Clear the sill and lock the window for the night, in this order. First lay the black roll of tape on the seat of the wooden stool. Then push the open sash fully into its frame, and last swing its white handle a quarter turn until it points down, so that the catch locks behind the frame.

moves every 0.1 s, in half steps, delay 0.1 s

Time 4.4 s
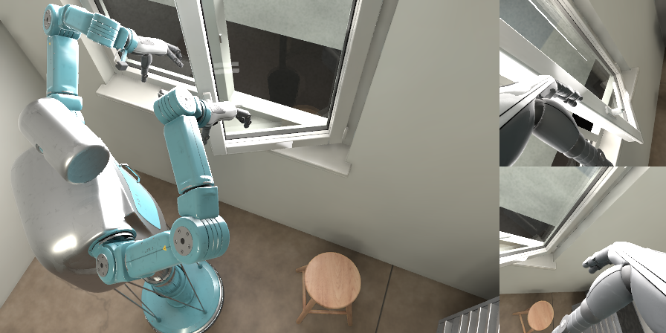C561 R469721396500600501587500550096t515488623i521606624m504606625e462696315 L419730457500600500413500450096t515512623i521394624m504394625e345710488

hold
R500502500 L500502500
R500506500e504510502 L500506500e506512503
R500514500e507522504 L500514500e510524505
R500522500e508532506 L501520501e513532505
R500526500e507536504 L501526501e513538505
R500532500e505540506 L500534500e510544505
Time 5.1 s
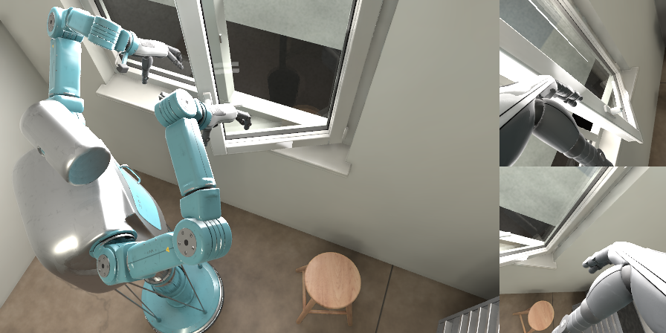C561 R469724396500600501587500550096t515488623i521606624m504606625e463700315 L419733457500600500413500450096t515512623i521394624m504394625e347714489

R500538500e505546506 L499540499e510548505
R500546500e507550504 L500544500e510552505
R500550500e508552503 L500550500e510554505
R501554501e508554503 L500552500e508556506
R501550501e507552504 L500550500e507554504
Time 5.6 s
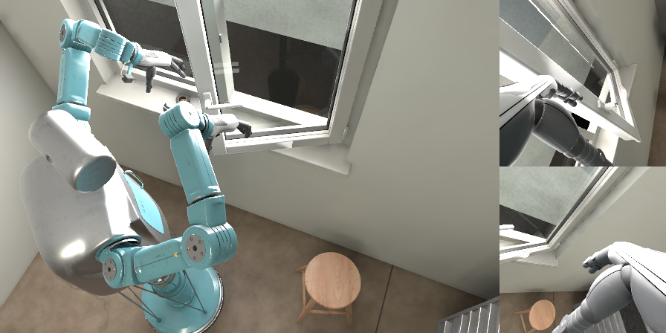C561 R469737396500600501587500550096t515488623i521606624m504606625e466715317 L419745457500600500413500450096t515512623i521394624m504394625e350730490

R500542500e504548504 L500544500e507550502
R499542499e503548503 L500542500e507548502
R500544500e503548503 L500544500e507550502
R500544500e503548503 L500544500e507550502
R500544500e504548504 L500544500e507548502
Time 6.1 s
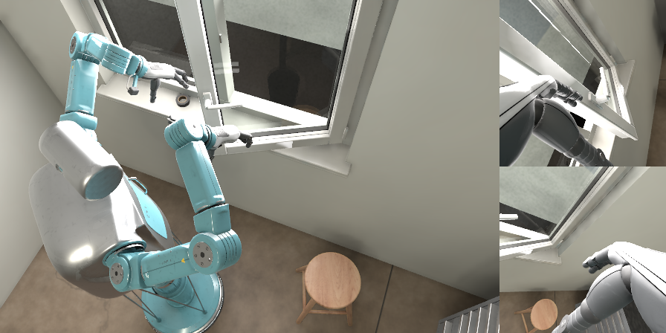C561 R469749396500600501587500550096t515488623i521606624m504606625e467728317 L419757457500600500413500450096t515512623i521394624m504394625e352744491

R500546500e506548503 L500544500e507548502
R500542500e503546503 L500542500e507546502
R500542500e503546503 L500544500e507548502
R500546500e506548503 L500546500e506550503
R500546500e506546503 L500544500e506548503
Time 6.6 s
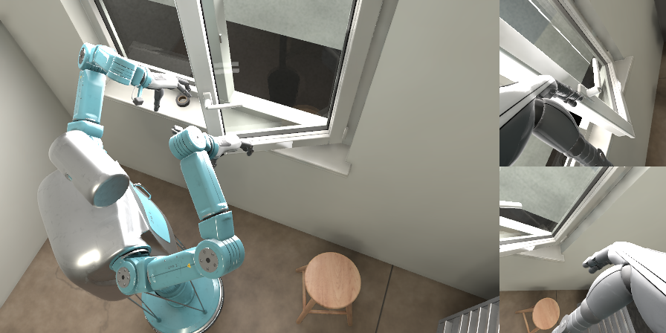C561 R469760396500600501587500550096t515488623i521606624m504606625e468741318 L419769457500600500413500450096t515512623i521394624m504394625e353757491

R501542501e503544503 L501542501e507544502
R501540501e503544503 L501540499e507544502
R500540500e504544504 L500540500e507546502
R500540500e504544504 L500542500e507546502
R500544500e506546503 L501546501e506548503
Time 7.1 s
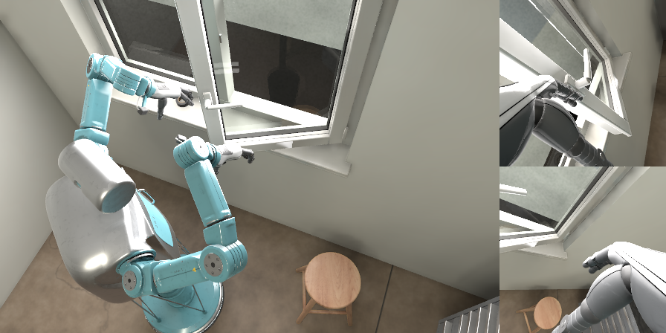C561 R469772396500600501587500550096t515488623i521606624m504606625e469752319 L419780457500600500413500450096t515512623i521394624m504394625e355769492

R500544500e506546503 L500544500e507546502
R500542500e506546503 L500540500e508544503
R500540500e504544504 L500540500e508544503
R500544500e506546503 L500544500e508546503
R501546501e507548504 L500546500e508548503
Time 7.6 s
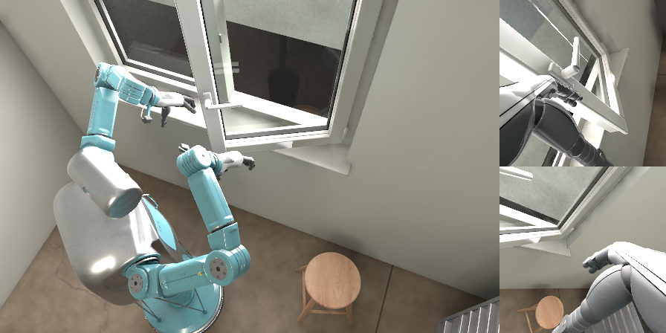C561 R469783396500600501587500550096t515488623i521606624m504606625e470764320 L419791457500600500413500450096t515512623i521394624m504394625e357781493

R501544501e507546504 L501544501e508546503
R500544500e507544504 L501542501e508546503
R499540499e506542503 L500540500e508544503
R500540500e507544504 L499542499e510544505
R500538500e507542504 L500538500e511542503
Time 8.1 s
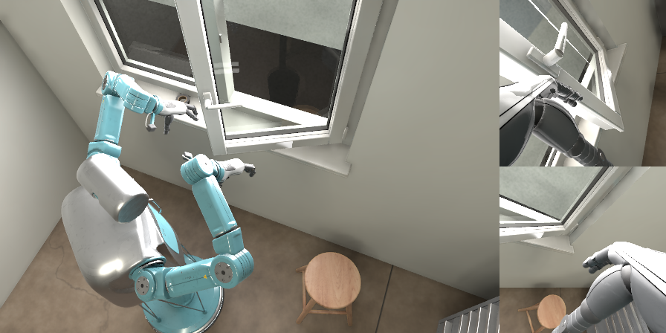C561 R469794396500600501587500550096t515488623i521606624m504606625e472776321 L419803457500600500413500450096t515512623i521394624m504394625e359793494

R501540501e507542504 L501538501e510542505
R500540500e507542504 L500540500e510542505
R500538500e507542504 L500540500e510542505
R500540500e507542504 L500540500e511542503
R500542500e508544506 L500542500e513544505
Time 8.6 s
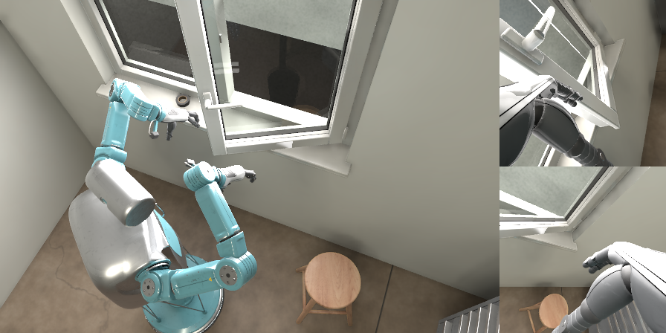C561 R469804396500600501587500550096t515488623i521606624m504606625e474785322 L419812457500600500413500450096t515512623i521394624m504394625e361802495

R500542500e508544506 L500540500e513544505
R500540500e510544507 L500542500e511542503
R500538500e510544507 L500540500e508540503
R500538500e510544507 L500538500e507536504
R499534499e508540509 L500532500e506534503
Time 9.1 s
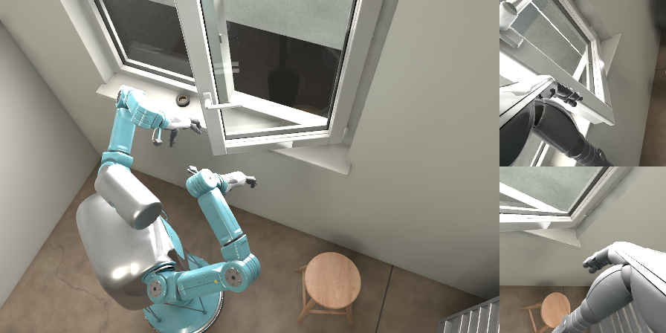C561 R469816396500600501587500550096t515488623i521606624m504606625e477799324 L419824457500600500413500450096t515512623i521394624m504394625e364816496

R499528499e505536509 L499526499e507530502
R499520499e504528507 L499522499e506522500
R500514500e505518506 L499514499e501514501
Re503508506
hold
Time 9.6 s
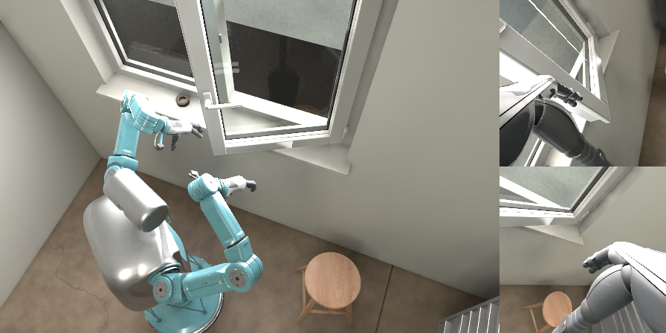C561 R469821396500600501587500550096t515488623i521606624m504606625e478805325 L419830457500600500413500450096t515512623i521394624m504394625e365821497

R500502500
L501502501
hold
hold
L497506508497498497500t500494501i500506501m500506500e480506505
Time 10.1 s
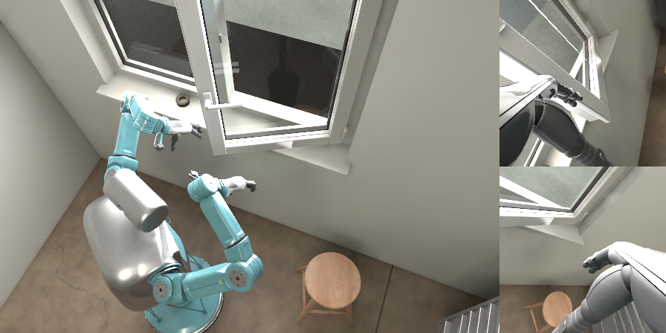C561 R469821396500600501587500550096t515488623i521606624m504606625e478806325 L419830457500600500413500450096t515512623i521394624m504394625e365821497

L494516520495496494500t500492501i500509501m500505500e460516510
L486528538491490487500t500489503i500507502m500506500e432538518
L480542555486484480500t500497500i500502500m500502500
L477550569484478477500t500497500i500502500m500505500
L478552573484474477500t500497500i500502500m500502500
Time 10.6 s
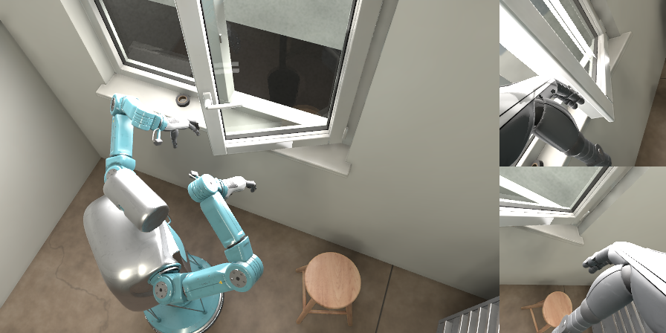C561 R469821396500600501587500550096t515488623i521606624m504606625e478806325 L416838467514599491420506440086t515503625i521403626m504400625e345832500

L478550573486470480500t500483501i500511501m500507500
L479546572491468484500t500499500i500500499m500501500
L482540569493464490500t500492500i500505500m500504500
L485536566495464494500t500509499i500495499m500499500
L487530565496462496500
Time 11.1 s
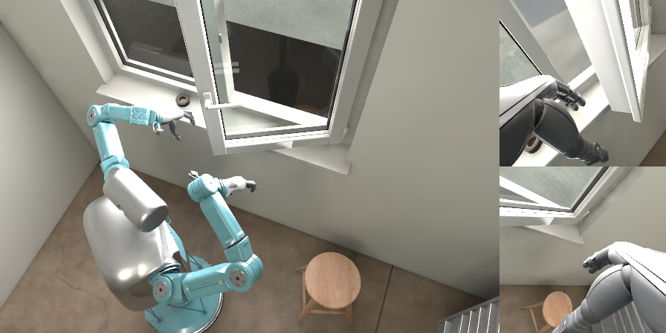C561 R469821396500600501587500550096t515488623i521606624m504606625e478806325 L411849486530595489442509419073t515495625i521408626m504405625e322841495

L487526562497462497500
L487524559499462501500t500503499
L488522558500462503500
L490522556500462503500
L490522556500462500500
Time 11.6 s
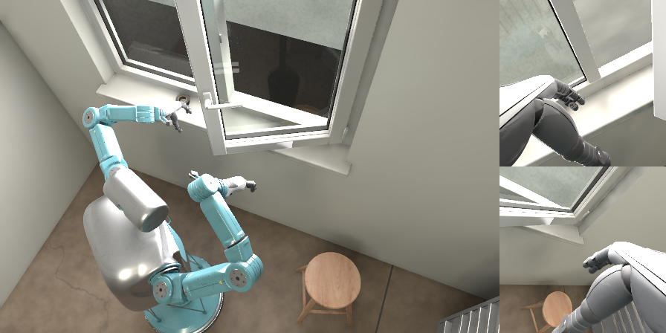C561 R469821396500600501587500550096t515488623i521606624m504606625e478806325 L408856502532595498474507404082t515502624i521405625m504404625e321842494

L487522556500462500500
L487522556500462500500
L485524558501462499500
L484524559500462497500
L483526560500462494500
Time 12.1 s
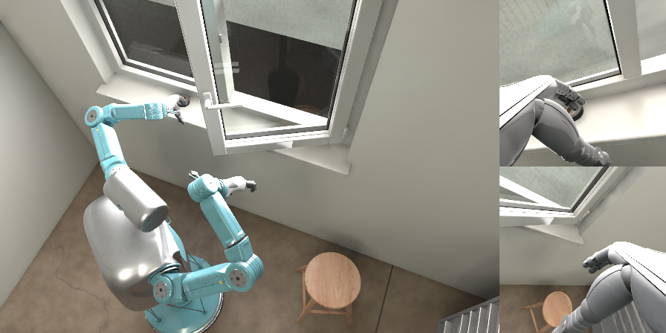C561 R469821396500600501587500550096t515488623i521606624m504606625e478806325 L404862518532594509508507401082t515502624i521405625m504404625e322843495

L483528560500462494500
L481532562502462493500
L482534563502462493500
L482536563502464493500
L482538563502464490500
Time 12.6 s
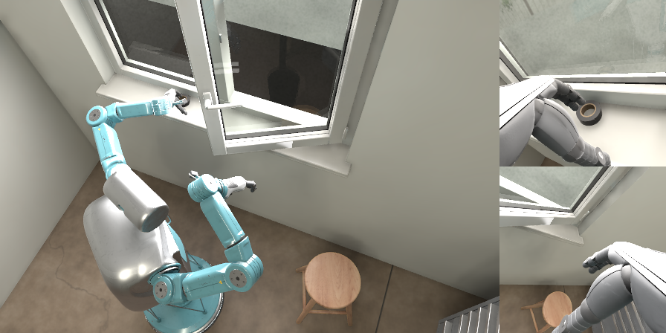C561 R469821396500600501587500550096t515488623i521606624m504606625e478806325 L400870535533592521542505409082t515502624i521405625m504404625e324845495

L484534553502470490500
L489526541502478493500
L494516522500488497500
L498506510501494499500
hold
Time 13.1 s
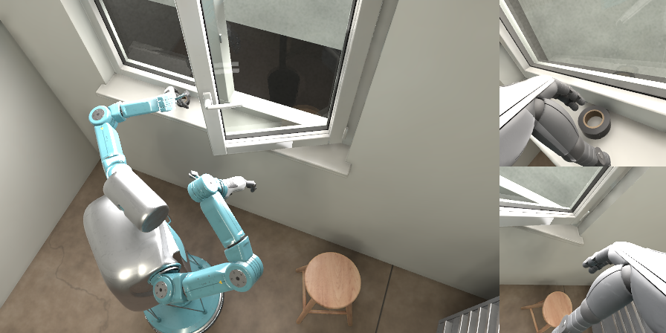C561 R469821396500600501587500550096t515488623i521606624m504606625e478806325 L397876544534590527557503418082t515502624i521405625m504404625e325846496

hold
L497500497t500499500m500501500
L486498491500498500500i500501500
L469496485499494499500
L454498486499486496500
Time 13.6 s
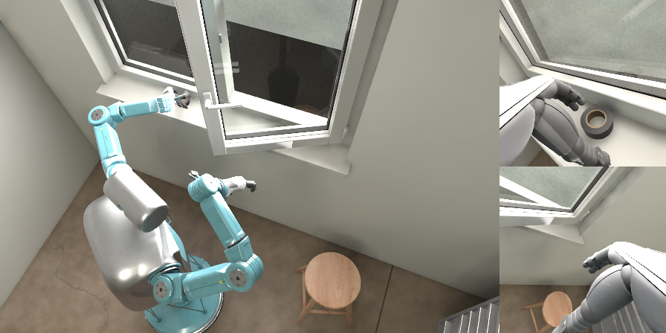C561 R469821396500600501587500550096t515488623i521606624m504606625e478806325 L394875543533590528559503419080t515501624i521405625m504405625e322845495

L449506493500476494500
L478524515500472494500
L510536537502474496500
L527538543500480497500
L527534535501486499500
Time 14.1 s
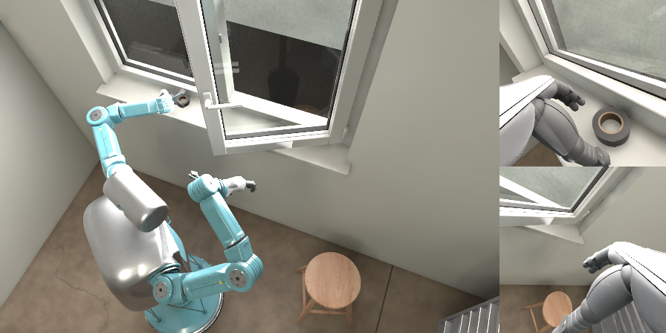C561 R469821396500600501587500550096t515488623i521606624m504606625e478806325 L391881548531589535575500434080t515501624i521406625m504405625e325846496

L522526526501492499500
L518522519501496499500
L514520515501498499500e514500506
L511518512
hold
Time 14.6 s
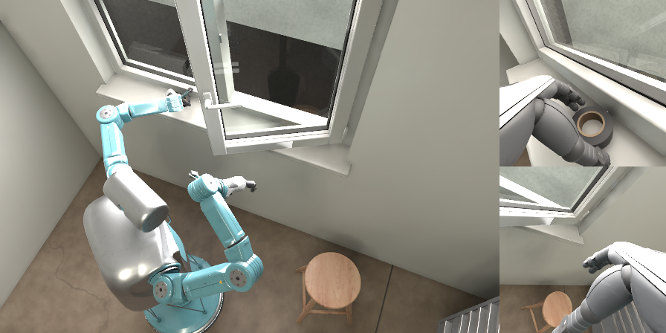C561 R469821396500600501587500550096t515488623i521606624m504606625e478806325 L395887553530588537578500437080t515501624i521406625m504405625e331848498

L501504501
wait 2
Lt500494500i500505500m500506500
Lt500488500i500511500m500511500
Lt500488500i500511500m500512500
Lt500488500i500511500m500512500
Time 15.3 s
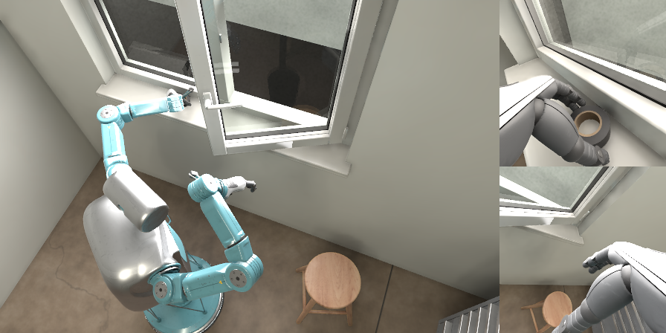C561 R469821396500600501587500550096t515488623i521606624m504606625e478806325 L395888554530588537578500437066t515494624i521413626m504412625e331848498

Lt500496500i500502500m500501500
Lt501483499i500509500m500503499
Lt501471496i499515499m500506499
Lt502470495i499518498m500509498
Lt502469494i499522497m500512498
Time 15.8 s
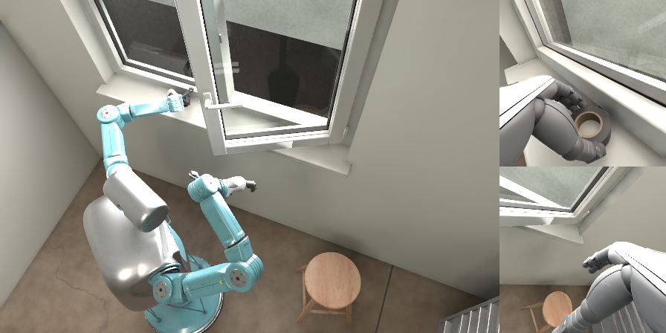C561 R469821396500600501587500550096t515488623i521606624m504606625e478806325 L395888554530588537578500437058t515489625i521415626m504415625e331848498

hold
hold
hold
R504512510504498504500t500502501i500498501m500497500e503504492 L500492497
R511528523511496509500t500505501i500495501m500495500e506510483 L502484493497500497500
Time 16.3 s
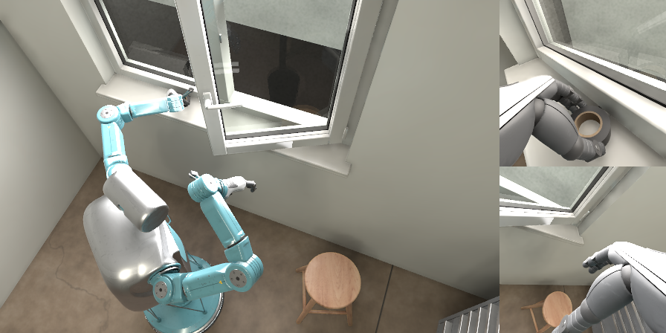C561 R469822397499600502586500551096t515488623i521605624m504606625e478806325 L395887553530588537578500437058t515489625i521416626m504416625e331848498

R519550540518492516500t500504501m500495500e518530481 L505470479492500491500
R522568556522490520500t500505501i500495501m500495500e527550491 L508462462486502485500
R519570559522492520500t500504501m500499500 L513462447481502480500
R512564554519494520500t500512502i500494501m500497500 L518468437475502477500
R507554545515496516500t500502500i500499500m500499500 L521476431473502474500
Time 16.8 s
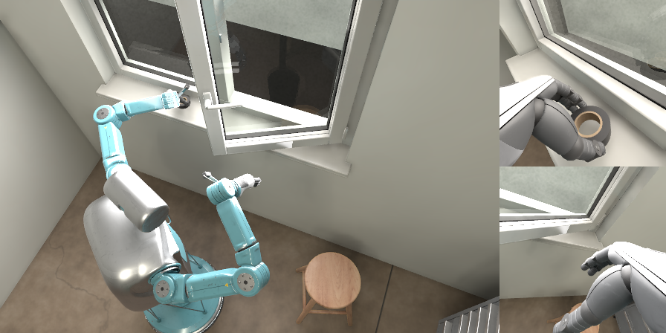C561 R473838410482597518582505557088t515496625i521598626m504600625e484817323 L399879542543587525575480437058t515489625i521416626m504416625e328846497

R506548538512498513500t500507501i500496501m500497500 L522484433471502472500
R503542535509498513500t500495499i500503499m500499500 L523490434471502472500
R502538531507498513500i500502499 L525496433471502475500
R502536528505500511500i500502499 L526502434471500475500
R501536527507500510500 L527506436471500475500
